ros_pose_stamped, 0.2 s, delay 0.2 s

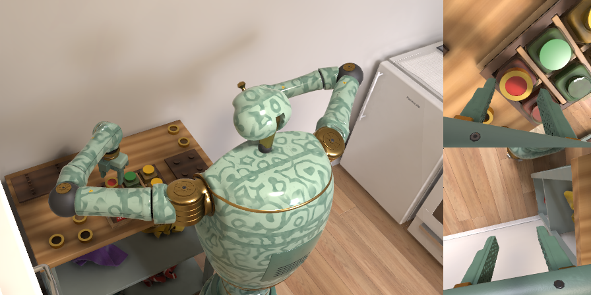R 363 -237 992, 1 1 -100, 0 100 1, 53. L 438 312 971, 1 -1 -100, -80 -60 0, 57. Base. Camera -609 646 2238, 56 -42 -71, -51 -85 10
right_pose: {position: {x: 0.3632, y: -0.2373, z: 0.9924}, orientation: {x: -0.001, y: 1.000, z: 0.006, w: 0.003}}
right_gripper: {position: 0.0526}
left_pose: {position: {x: 0.4377, y: 0.3121, z: 0.9706}, orientation: {x: 0.894, y: -0.449, z: 0.005, w: 0.001}}
left_gripper: {position: 0.0566}
base: {forward: 0.0000, left: 0.0000, turn_left: 0.000}

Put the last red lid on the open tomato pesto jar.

right_pose: {position: {x: 0.3631, y: -0.2374, z: 0.9923}, orientation: {x: -0.001, y: 1.000, z: 0.006, w: 0.003}}
left_pose: {position: {x: 0.4176, y: 0.2406, z: 1.0202}, orientation: {x: 0.894, y: -0.449, z: 0.000, w: 0.003}}
left_gripper: {position: 0.0536}
base: {forward: 0.0001, left: 0.0001, turn_left: 0.000}
